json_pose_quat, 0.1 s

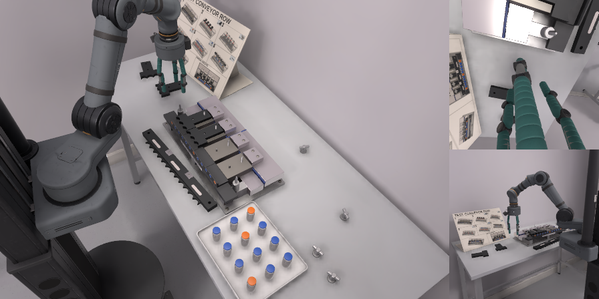R 457 353 934, -1 -1 -100, -44 -90 1, 68. Base. Camera 209 -660 1746, 27 60 -75, 92 -40 1
{"arm": {"position": [0.457, 0.353, 0.934], "rotation": [0.006, 0.974, -0.227, -0.003], "gripper": 0.068}, "base": [0.000, 0.000, 0.000]}

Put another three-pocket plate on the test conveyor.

{"arm": {"position": [0.455, 0.414, 0.912], "rotation": [0.000, 0.972, -0.236, -0.002]}}
